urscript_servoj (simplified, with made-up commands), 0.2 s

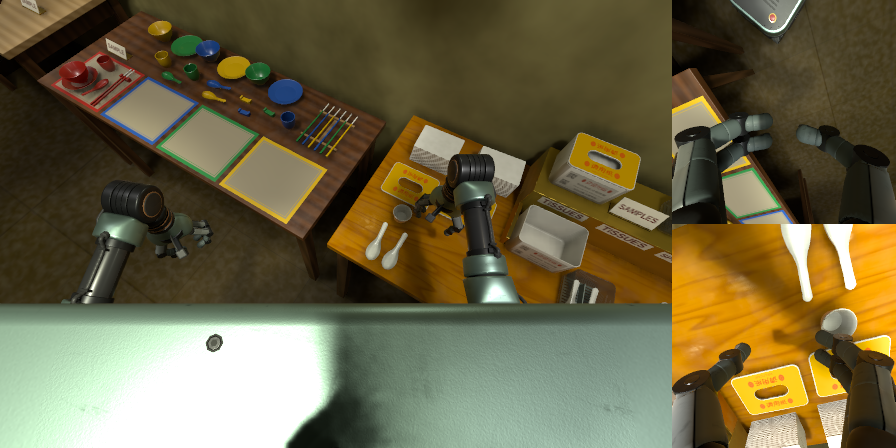R joints 7 6 91 6 -98 -46, 455 -271 108, -1 0 -100, 70 72 0, 72, tips 0 -46 146, 12 42 147, -12 42 147. L joints -11 31 111 30 -97 -46, 365 361 147, 0 1 -100, -55 84 0, 23, tips 0 21 130, 12 -19 131, -12 -19 131. Torso joints 945. Base. Head 0 65. Camera 114 1 834, 42 0 -91, 0 -100 0
right: servoj([0.1192, 0.1014, 1.5819, 0.1054, -1.7066, -0.8006])
right: rq_move(110)
right: set_thumb([0.000, -0.046, 0.146])
right: set_index([0.012, 0.042, 0.147])
right: set_middle([-0.012, 0.042, 0.147])
left: servoj([-0.1865, 0.5384, 1.9333, 0.5261, -1.6947, -0.8071])
left: rq_move(209)
left: set_thumb([0.000, 0.021, 0.130])
left: set_index([0.012, -0.019, 0.131])
left: set_middle([-0.012, -0.019, 0.131])
set_torso([0.945])
set_base([0.000, 0.000, 0.0000])
set_head([0.0001, 1.1403])

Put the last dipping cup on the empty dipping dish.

right: servoj([0.2399, -0.0089, 1.3743, -0.0050, -1.6118, -0.5997])
right: rq_move(122)
right: set_thumb([0.000, -0.043, 0.146])
right: set_index([0.012, 0.038, 0.147])
right: set_middle([-0.012, 0.039, 0.147])
left: servoj([-0.1876, 0.5393, 1.9341, 0.5273, -1.6941, -0.8064])
left: set_thumb([0.000, 0.022, 0.130])
set_base([0.000, 0.000, 0.0001])
